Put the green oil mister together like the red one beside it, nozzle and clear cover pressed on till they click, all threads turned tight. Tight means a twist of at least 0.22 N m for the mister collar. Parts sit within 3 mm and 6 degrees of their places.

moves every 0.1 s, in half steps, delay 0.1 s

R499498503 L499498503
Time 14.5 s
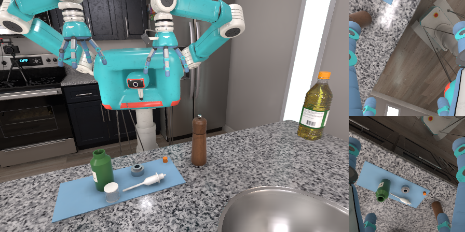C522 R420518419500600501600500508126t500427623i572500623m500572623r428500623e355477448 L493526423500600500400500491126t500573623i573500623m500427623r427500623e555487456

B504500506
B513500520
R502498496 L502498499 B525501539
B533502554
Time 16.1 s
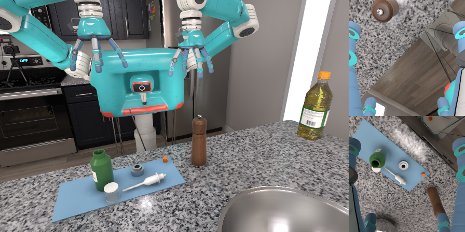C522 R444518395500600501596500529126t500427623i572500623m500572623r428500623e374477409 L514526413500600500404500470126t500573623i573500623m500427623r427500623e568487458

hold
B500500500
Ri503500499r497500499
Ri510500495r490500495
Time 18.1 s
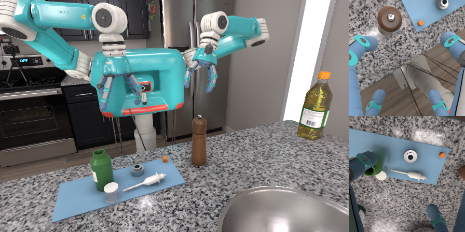C522 R461545383499600500596501474084t500448623i596500609m500546623r404500609e389484402 L520540413471591471432459439099t500559624i553500624m500447624r447500624e587497475

R549580465499548498500t500508500m500488500 L523544503488468539500t500498499i501500499m500499499r499500499
R552580466499548498500t500508500m500488500e562540488 L523544503490470543500t500502499
R550580467499550498500t500508500m500487500 L521544504491470544500
R550578467497550499500t500512500m500494500 L521544504493472543500t500502500
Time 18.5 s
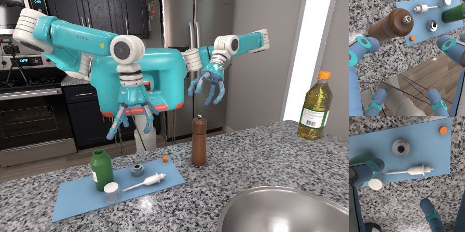C522 R472563375500600501581501441061t500458623i596500609m500532624r404500609e403493398 L525550413454576454463437432093t500554623i552500623m500448623r448500623e596506490

R549580465500548500500t500512500m500495500 L521544504494474545500
R547578469500546500500t500512500 L520544502495478547500i501500500r499500500
R542574473499546498500t500508498i499500500m500485495r501500500 L520544502496480549500
R527556482497538499500t500502500i501500499m500499500r499500499e542540508 L518538503495482544500
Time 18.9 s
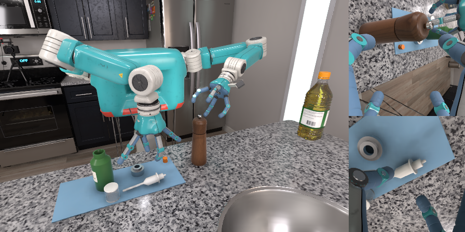C522 R482581368499600501554501416040t500472623i596500609m500525623r404500609e417506397 L529560413441556442499428431097t500556623i555500623m500445623r445500623e600514501

R509538492497528499500t500502500 L517534502496484537500e507548524
R502522499499520498500i503500497r497500497 L514530501498488533500e507564524
R500512500500512500500e501508502 L512526500499490531500e504582528
Rm500501500e503506501 L511522503499492526500
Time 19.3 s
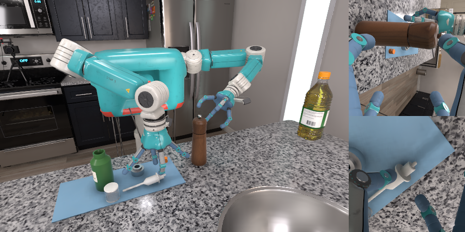C522 R485588366500600500537500407036t500475623i595500610m500524623r405500610e423513398 L532567413435539435524430433097t500556623i555500623m500445623r445500623e602525507

Ri502500498r498500498 L506512503499496514500
Ri502500498
L498496501
hold
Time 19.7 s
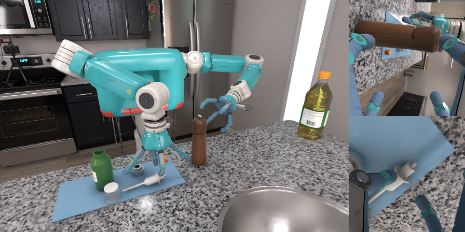C522 R485589366500600500536500407036t500475623i594500611m500525623r406500610e424514399 L533570413433531433535433435097t500556623i555500623m500445623r445500623e602536511

hold
Ri502500498
R499496503 L498496504
R500494504
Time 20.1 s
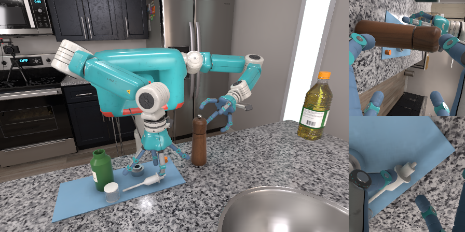C522 R485589366500600500536500407036t500475623i594500611m500525623r406500610e424514399 L533570413433531433535433435097t500556623i555500623m500445623r445500623e602536511

Ri502500498
hold
hold
R501508506t500501500i504500497m500498499r498500498
R504518511i503500497r499500499
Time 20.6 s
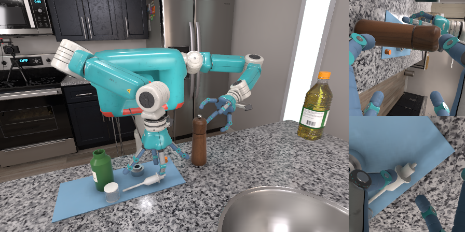C522 R485589367500600500536500407036t500475623i592500612m500525623r406500610e424513399 L533570414433531433534433435097t500556623i555500623m500445623r445500623e602536512

R504526511500498500500i503500497r498500498
R503528505i501500499r498500498
R500528500i499500500m500499500r498500498
R500522500i499500501r498500499
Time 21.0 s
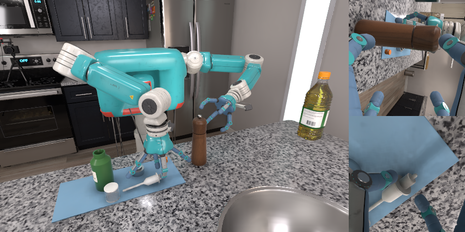C522 R486594368500600500537500407033t500476623i595500609m500523622r407500611e425516399 L533570414433531433534433435097t500556623i555500623m500445623r445500623e602536512

R499512503i499500501
R499502503
Ri502500498m500501500r497500498
Rt500501500i501500499m500499500r499500499
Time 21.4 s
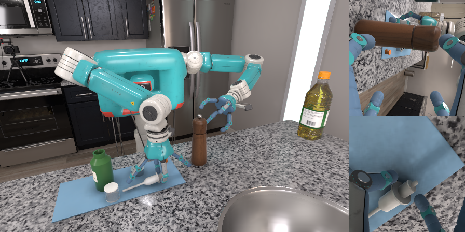C522 R486598368500600500537500407033t500476623i594500610m500522622r406500610e425519398 L533570414433531433534433435097t500556623i555500623m500445623r445500623e602536512

Rt500503500i502500498m500498501r499500499
Rt500504500m500497501
Rt500504500m500496500
Rt500504500m500495500
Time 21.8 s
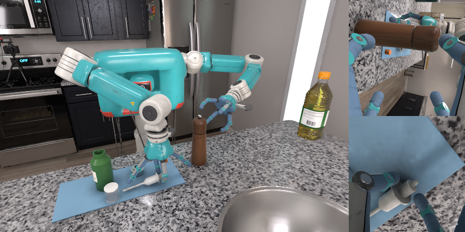C522 R486598368500600500537500407028t500480623i596500608m500521623r406500611e425519398 L533570414433531433534433435097t500556623i555500623m500445623r445500623e602536512

Rt500504500m500495500
Rt500504500m500495500
Rt500504500m500495500
Rt500504500m500495500
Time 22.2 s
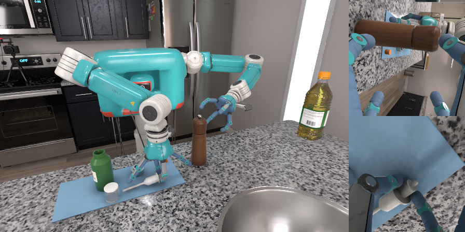C522 R486598368500600500537500407017t500484623i596500608m500515623r406500611e425519398 L533570414433531433534433435097t500556623i555500623m500445623r445500623e602536512

Rt500504500m500495500
Rt500501500m500498499
Ri499500501m500498498r499500499
hold
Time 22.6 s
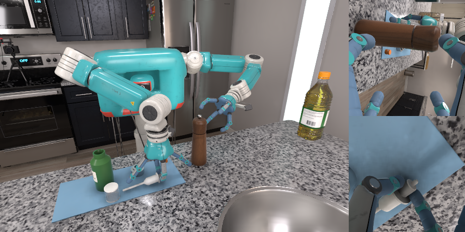C522 R486598368500600500536500407013t500487624i596500608m500513624r406500610e425519398 L533570414433531433534433435097t500556623i555500623m500445623r445500623e602536512

Rt500501499i498500502
Ri498500502r499500499
Rm500499500
hold
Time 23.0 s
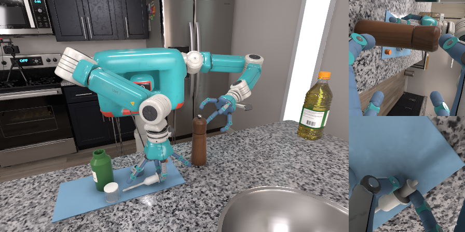C522 R486598368500600500537500407014t500486623i594500610m500513623r407500612e425519398 L533570414433531433534433435097t500556623i555500623m500445623r445500623e602536512

R498494501i499500501
R496478500m500498499
R495460499
R493446500
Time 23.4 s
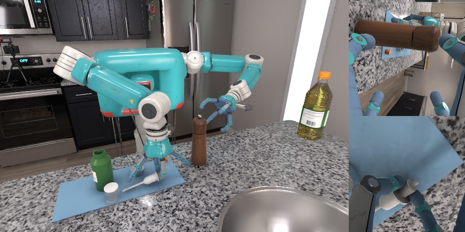C522 R485595368500600500537500407014t500486623i593500611m500513623r408500612e424518398 L533570414433531433534433435097t500556623i555500623m500445623r445500623e602536512

R490442499e488462500
R486442496e485460502
R483442494e481466499
R481442495e479466500
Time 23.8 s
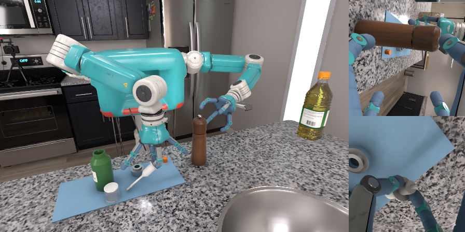C522 R483583367500600500536500407014t500486623i593500611m500513623r408500612e421510398 L533570414433531433534433435097t500556623i555500623m500445623r445500623e602536512

R481442495
R485438497 L499496503
R487430498
R492420498
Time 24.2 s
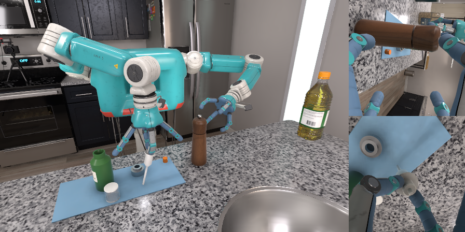C522 R480573366500600500537500407013t500486623i593500611m500513623r408500612e417503398 L533570414433531433534433435097t500556623i555500623m500445623r445500623e602536512

R496412500
R491410500502500499500e491458517
R480414498501500495500
R460422491506500483500
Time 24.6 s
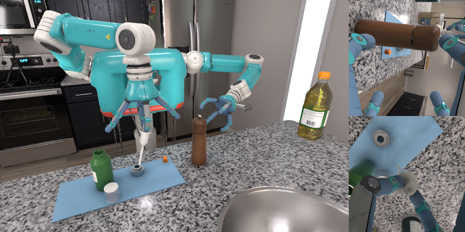C522 R478552365501600500536500407013t500486623i593500611m500513623r408500612e415495401 L533570414433531433535433435097t500556623i555500623m500445623r445500623e602536512

R442434487511500471500
R428448483514500464500
R424462484514500464500
R427476484514500464500e393516494
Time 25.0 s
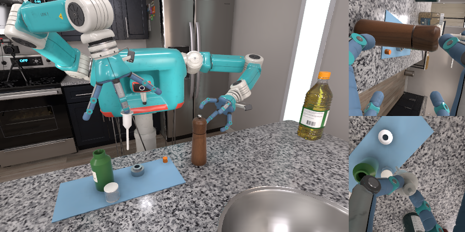C522 R465540362522597508536500407013t500486623i593500611m500513623r408500612e397490399 L533570414433531433534433435097t500556623i555500623m500445623r445500623e602536512

R431488484514500464500e403522500
R433496483514500464500
R436502486513500467500
R450502489511500475500
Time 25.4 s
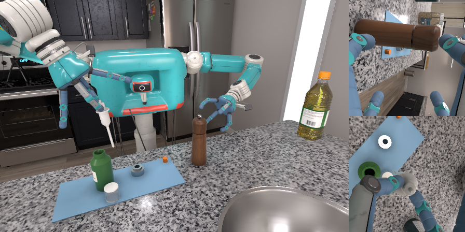C522 R451538358547586518536500407013t500486623i593500611m500513623r408500612e375495398 L533570414433531433534433435097t500556623i555500623m500445623r445500623e602536512

R467500494507500484500
R485498497502500492500
R496498500
hold
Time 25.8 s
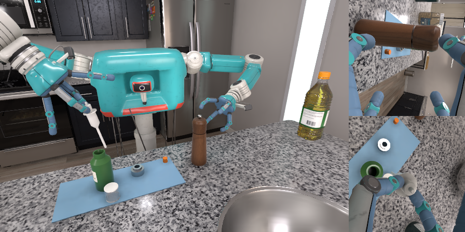C522 R445538357556580521536500407013t500486623i593500611m500513623r408500612e366501399 L533570414433531433534433435097t500556623i555500623m500445623r445500623e602536512

hold
R495502512498500508500
R493506525493500516500
R490512535491500524500
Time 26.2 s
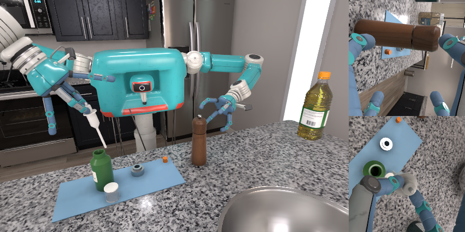C522 R445539358553582520536500407013t500486623i593500611m500513623r408500612e366500399 L533570414433531433534433435097t500556623i555500623m500445623r445500623e602536512

R488520539490500527500
R492538526492500518500e492488509
R497554511e495508499
R499562503e496522493
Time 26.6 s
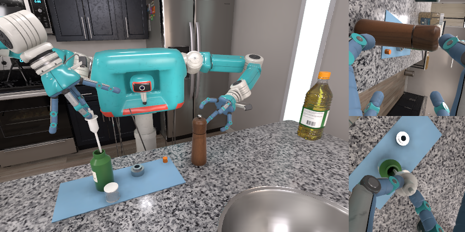C522 R443544364541590515536499407013t500486623i593500611m500513623r408500612e364496401 L533569414433531433534433435097t500556623i555500623m500445623r445500623e602536512

R500560500e498524492
R500548500
R499538503
R499532503
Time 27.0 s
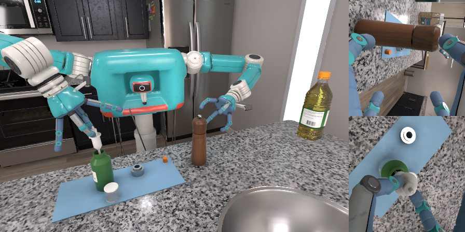C522 R443558364540590515536499407013t500486623i593500611m500513623r408500612e364501400 L533570414433531433535433435097t500556623i555500623m500445623r445500623e602536512

R498530501
R500530500
R501528502
R499526503
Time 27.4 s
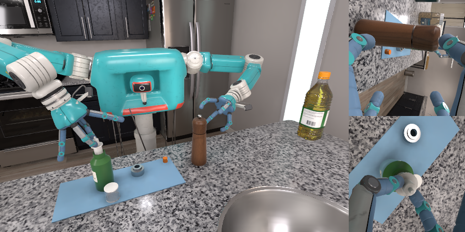C522 R443566364540590515536500407013t500486623i593500611m500513623r408500612e363504399 L533570414433531433534433435097t500556623i555500623m500445623r445500623e602536512

R498522501
R498512501
hold
hold
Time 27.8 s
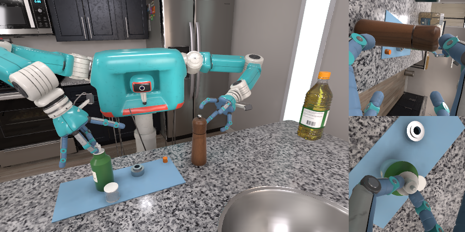C522 R442570364540590515536499407013t500487623i593500611m500513623r408500612e364507398 L533570414433531433534433435097t500556623i555500623m500445623r445500623e602536512

R499498503
hold
Rt500492503i497500502m500507503r501500501
Rt500475506i491500506m500526506r508500505
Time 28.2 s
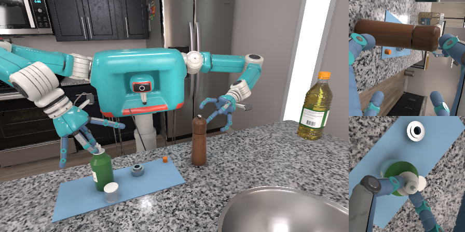C522 R442570364540590515536499407013t500487623i593500611m500513623r408500612e363507398 L533570414433531433534433435097t500556623i555500623m500445623r445500623e602536512

Rt500459505i484500510m500540505r515500509
Rt500456499i483500509m500548500r517500509
Rt500469496m500538495
R501496502t500480494i493500503m500525494
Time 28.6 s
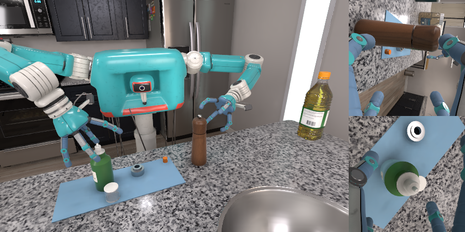C522 R442570364540590515536499407100t500442628i577500621m500555628r423500621e363507398 L533570414433531433535433435097t500556623i555500623m500445623r445500623e602536512

Rt500491497
Rt500494498i499500501m500505498
hold
R498496501500498500500t500504500i495500501m500496500r505500501
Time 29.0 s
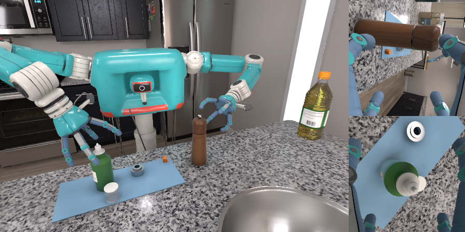C522 R443570364540590515536499407126t500427623i573500623m500572623r427500623e364507398 L533570414433531433535433435097t500556623i555500623m500445623r445500623e602536512

R493482500492486502500t500513500i488500500m500488500r513500500
R487468498485472506500i489500500r512500500e503478505
R488456500477456508500t500509499i490500499m500490499r510500499
R495452503470440512500t500506500i490500500m500490500r511500500
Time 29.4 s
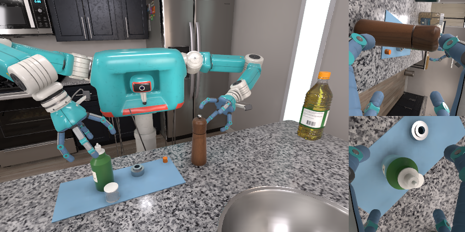C522 R441566364535592514550494413108t500439623i561500624m500561624r439500623e364505399 L533569414433531433534433435097t500556623i555500623m500445623r445500623e602536512

R517464513469430515500t500505500i489500500m500489500r512500500
R540484526471428519500t500505500i489500500m500489500r512500500e552478491
R564508539476428518500t500506500i489500500m500489500r512500500e573482486
R581526548479430519500t500507500i489500500m500489500r512500500e587496483
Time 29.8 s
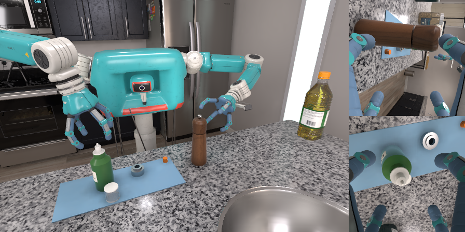C522 R446560367519598507587487452089t500446623i549500623m500548623r452500623e370500398 L533570414433531433535433435097t500556623i555500623m500445623r445500623e602536512

R581542548482428522500t500508500i489500500m500490500r505500500e596510482
R573552543486430520500t500509500i495500500m500495500r505500500e598518486
R558562533492452514500t500509500i496500500m500496500r504500500
R539572524495476507500t500500499i497500500r502500500
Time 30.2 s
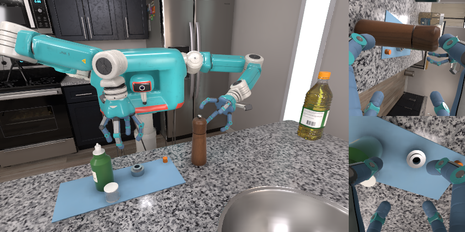C522 R462571376502600501600498503069t500456623i539500624m500539624r461500623e390501395 L533570414433531433535433435097t500556623i555500623m500445623r445500623e602535512

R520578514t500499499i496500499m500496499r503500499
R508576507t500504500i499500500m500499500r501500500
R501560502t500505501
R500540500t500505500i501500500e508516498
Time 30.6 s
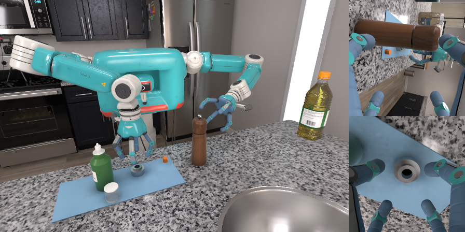C522 R466586379500600500600500509065t500458623i536500623m500536623r463500623e398509393 L533570414433531433534433435097t500556623i555500623m500445623r445500623e602536512

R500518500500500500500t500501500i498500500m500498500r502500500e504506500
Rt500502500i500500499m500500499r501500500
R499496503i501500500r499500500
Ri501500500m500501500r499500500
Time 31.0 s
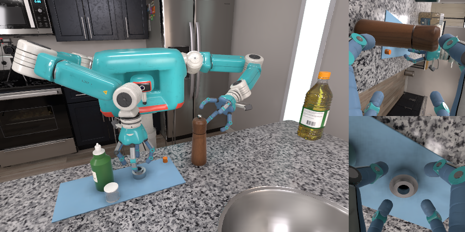C522 R466592379500600500600500509060t500463623i536500623m500536623r464500623e400512392 L533569414433531433534433435097t500556623i555500623m500445623r445500623e602536512

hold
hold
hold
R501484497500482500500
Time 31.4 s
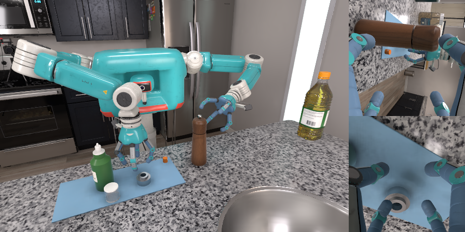C522 R466591379500600500600500509060t500463623i537500623m500537623r463500623e400512392 L533570414433531433534433435097t500556623i555500623m500445623r445500623e602536512

R503470494500462500500
R507456489500442500500
R508448486500426500500
R508458486500420500500e504490502
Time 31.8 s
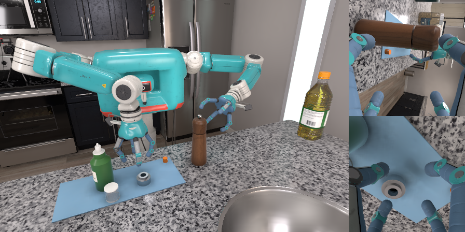C522 R467585377500600500591500541060t500463623i537500623m500537623r463500623e399511392 L533570414433531433535433435097t500556623i555500623m500445623r445500623e602536512

R505476488498418501500e505496501
R503496494498416501500e502510499
R502512496500416500500
R502526499500416500500
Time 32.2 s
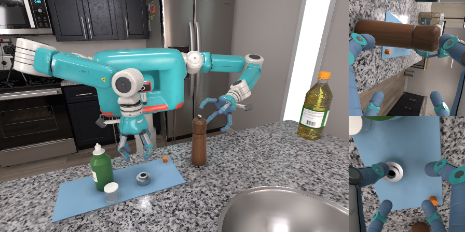C522 R469581374500600500551500586060t500463623i537500623m500537623r463500623e400511392 L533570414433531433535433435097t500556623i555500623m500445623r445500623e602536512

R500532500500416500500e502526496
R498534501500422500500e501522497
R498532501499432498500e501520497
R499522503499450498500
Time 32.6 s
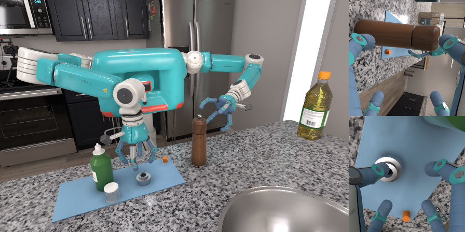C522 R469589374500600500494500600060t500463623i537500623m500537623r463500623e401516392 L533569414433531433534433435097t500556623i555500623m500445623r445500623e602535512

R499512503498468501500
R501504502
R501500502500496500500
hold
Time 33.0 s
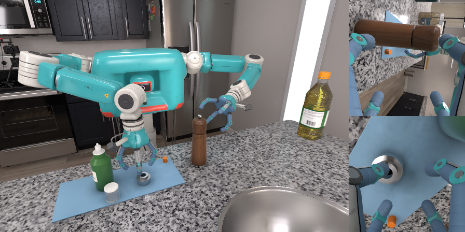C522 R469592374500600500474500597060t500463623i537500623m500537623r463500623e401519391 L533570414433531433535433435097t500556623i555500623m500445623r445500623e602536512

hold
R506494487
R516492475
R518496471
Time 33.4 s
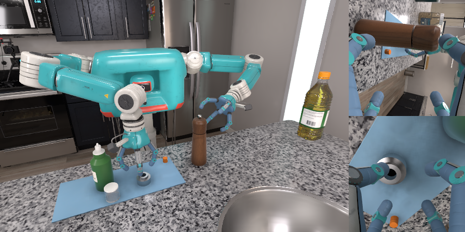C522 R469591373500600500474500596060t500463623i537500623m500537623r463500623e402519391 L533569414433531433534433435097t500556623i555500623m500445623r445500623e602536512

R516500475
R510500485
hold
hold
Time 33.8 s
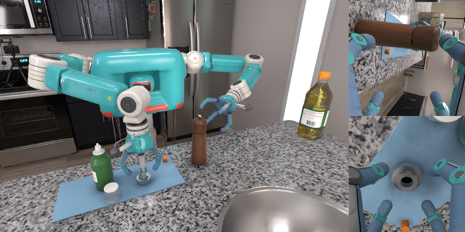C522 R473592368500600500474500596060t500463623i537500623m500537623r463500623e406521392 L533570414433531433535433435097t500556623i555500623m500445623r445500623e602536512

hold
R499514503t500503499i496500499m500496499r504500499
R499528503t500508499i489500498m500489498r511500498
R499534503t500505500i495500500m500495500r505500500
R498530501t500504501i497500501m500497501r503500501
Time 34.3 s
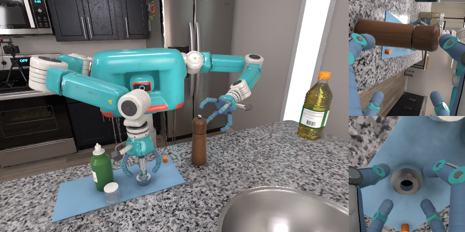C522 R473595368500600500474500596053t500467623i533500622m500533622r467500622e407523392 L533570414433531433534433435097t500556623i555500623m500445623r445500623e602536512

R498518501t500504501i497500501m500497501r503500501
Rt500505500m500496500r504500500
Rt500506500i495500500m500495500r505500500
Rt500506500i495500500m500495500r505500500
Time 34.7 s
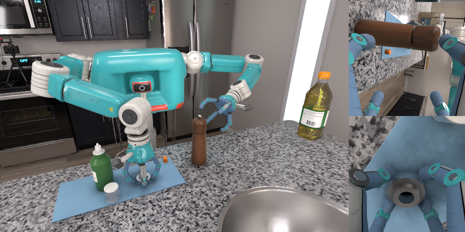C522 R473599368500600500474500596042t500473623i528500623m500528623r472500623e407526392 L533570414433531433535433435097t500556623i555500623m500445623r445500623e602536512

Rt500501500i495500500m500501500r499500500
Rt500505498i494500498m500493498r507500498
Rt500512494i485500493m500483493r516500493
Rt500513494i483500492m500481492r519500492
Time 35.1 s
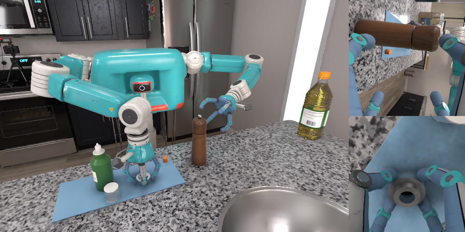C522 R473599368500600500474500596038t500475623i525500623m500527623r473500623e407526392 L533570414433531433534433435097t500556623i555500623m500445623r445500623e602536512

R501494502i484500493 L495498503
R501478502500496500500 L474500508500498500500
R499458503500492500500 L449502511
R498442501500490500500 L435502514498498501500
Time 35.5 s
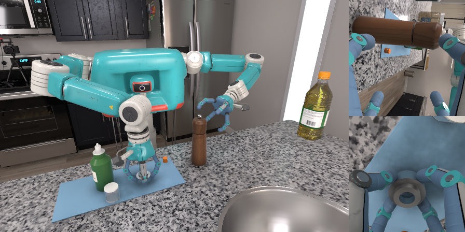C522 R473598368500600500473500596037t500476623i524500623m500526623r474500623e407525392 L531570414433531432535433435097t500556623i555500623m500445623r445500623e602535511

R498434501500488500500 L430504515498498501500
R499426503500486500500e495454503 L427506517498496501500e494474430
R497412502500484500500e494444506 L414508519500496500500e484490419
R495400503500480500500 L404512522500496500500e477510403
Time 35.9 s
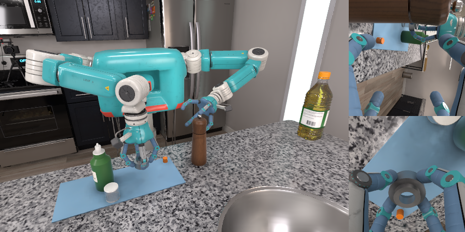C522 R473582368500600500463500593037t500476623i524500623m500526623r474500623e406518392 L514571417435529430538432437097t500556623i555500623m500445623r445500623e601528498

R487418501500482500500 L419510516500496500500e471506406
R478444499500486500500 L439508507500496500500e462478402
R474456499500488500500 L448506502e441438384
R472460500500488500500 L451504503500498500500e419422378
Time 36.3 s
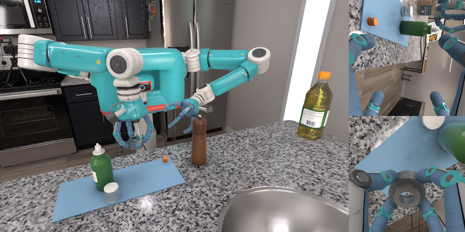C522 R470568367500600500453500588037t500476623i524500623m500526623r474500623e402508393 L499574419436529428540432438097t500556623i555500623m500445623r445500623e595527477

R456458495500486500500 L441504494498496501500e409454386
R427460493500482500500 L420510481498494501500e405506395
R408462493500480500500 L407514463498494501500e403530408
R404472490500480500500 L407514447498494501500e409530425
